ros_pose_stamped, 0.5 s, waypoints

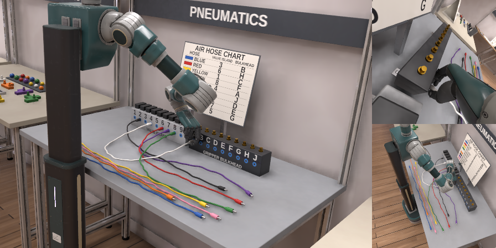R 375 -265 49, 1 5 -100, -20 -98 -5, 16, tips 14 34 125, 23 65 125, 7 64 125, -10 43 56, -22 42 51. Base. Camera -1108 -1117 714, 81 48 -32, 53 -85 6
pose: {position: {x: 0.3754, y: -0.2654, z: 0.0490}, orientation: {x: -0.995, y: 0.100, z: -0.003, w: 0.027}}
gripper: {position: 0.0158}
thumb: {thumb_x: 0.0136, thumb_y: 0.0338, thumb_z: 0.1250}
index: {index_x: 0.0229, index_y: 0.0648, index_z: 0.1250}
middle: {middle_x: 0.0073, middle_y: 0.0644, middle_z: 0.1253}
ring: {ring_x: -0.0098, ring_y: 0.0427, ring_z: 0.0560}
little: {little_x: -0.0219, little_y: 0.0417, little_z: 0.0511}
base: {forward: 0.0000, left: 0.0000, turn_left: 0.000}

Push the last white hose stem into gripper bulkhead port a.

pose: {position: {x: 0.3751, y: -0.2657, z: 0.0490}, orientation: {x: -0.995, y: 0.099, z: -0.002, w: 0.027}}
gripper: {position: 0.0107}
thumb: {thumb_x: 0.0151, thumb_y: 0.0330, thumb_z: 0.1243}
index: {index_x: 0.0239, index_y: 0.0590, index_z: 0.1251}
middle: {middle_x: 0.0062, middle_y: 0.0576, middle_z: 0.1253}
ring: {ring_x: -0.0098, ring_y: 0.0407, ring_z: 0.0660}
little: {little_x: -0.0209, little_y: 0.0387, little_z: 0.0601}
base: {forward: -0.0001, left: 0.0000, turn_left: 0.000}
